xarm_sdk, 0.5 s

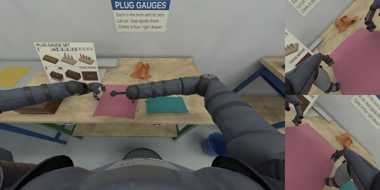R 495 65 952, 2 0 -100, 100 7 2, 62, tips 15 8 124, 24 85 125, 6 85 125, -10 41 66, -21 39 59. L 514 293 952, 1 -1 -100, -98 19 -1, 63, tips 14 -8 124, 24 -85 125, 7 -86 125, -10 -41 66, -21 -39 60. Base. Head 0 54. Camera 123 0 1494, 58 0 -81, 0 -100 0
right.set_servo_cartesian([494.6, 65.2, 952.1, 178.9, 0.1, 94.0])
right.set_gripper_position(546)
right.move_thumb(15.0, 8.4, 124.4)
right.move_index(24.1, 84.9, 125.3)
right.move_middle(6.5, 85.2, 125.2)
right.move_ring(-9.8, 40.5, 65.9)
right.move_little(-21.1, 39.1, 59.4)
left.set_servo_cartesian([514.2, 292.9, 952.4, -179.2, -0.2, -100.9])
left.set_gripper_position(554)
left.move_thumb(14.4, -8.0, 124.2)
left.move_index(23.8, -85.3, 125.0)
left.move_middle(6.5, -85.7, 125.3)
left.move_ring(-9.7, -40.7, 65.7)
left.move_little(-21.2, -38.9, 59.8)
base.move(0.0, 0.0, 0.0)
head.move(0.1, 54.4)

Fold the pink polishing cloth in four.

right.set_servo_cartesian([494.8, 66.8, 933.2, 178.9, 0.1, 94.0])
right.set_gripper_position(550)
right.move_thumb(15.0, 8.7, 124.4)
right.move_index(24.1, 84.8, 125.3)
right.move_middle(6.4, 85.3, 125.3)
right.move_ring(-9.9, 40.6, 65.8)
right.move_little(-20.8, 39.0, 59.5)
left.set_servo_cartesian([515.4, 290.9, 933.4, -179.2, -0.2, -100.9])
left.set_gripper_position(557)
left.move_thumb(14.5, -7.7, 124.1)
left.move_index(23.7, -84.7, 125.0)
left.move_middle(6.5, -85.9, 125.3)
left.move_ring(-9.7, -40.7, 65.9)
left.move_little(-20.3, -39.3, 59.4)
base.move(0.2, 0.0, 0.0)
